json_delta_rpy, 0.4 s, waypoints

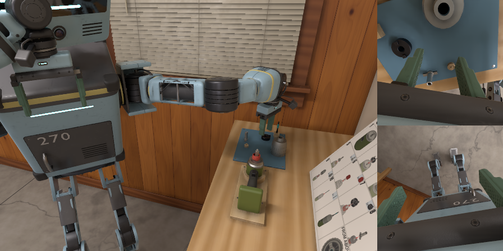R 299 2 370, 0 0 -100, 0 -100 0, 110. L 230 717 96, 0 -1 -100, 34 -94 1, 49. Base. Camera 930 73 615, -80 35 -48, 40 92 -1

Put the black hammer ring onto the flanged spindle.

{"right": {"position": {"x": -0.1, "y": 0.1, "z": 0.0}, "rotation": {"roll": -0.1, "pitch": 0.0, "yaw": 0.0}}, "left": {"position": {"x": -52.7, "y": 57.7, "z": -30.5}, "rotation": {"roll": 0.8, "pitch": 0.1, "yaw": 7.2}}, "base": {"forward": -0.1, "left": 0.1, "turn_left": 0.0}}
